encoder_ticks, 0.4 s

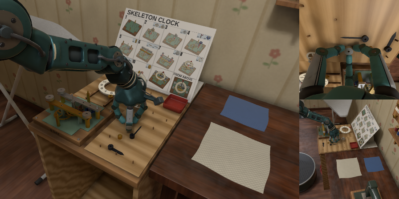R joints -13 16 51 -23 -31 -145, 497 73 783, 0 0 -100, -100 10 0, 26, tips 0 -22 153, 18 10 153, -18 10 152. Torso joints 832. Base. Camera 169 -356 1263, 56 59 -58, 76 -64 9
1901,2233,2625,1782,1698,398,26,0,-22,153,18,10,153,-18,10,152,832,0,0,2048

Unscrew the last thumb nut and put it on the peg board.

1901,2227,2646,1791,1684,387,30,0,-23,153,20,11,153,-19,11,152,832,0,0,2048
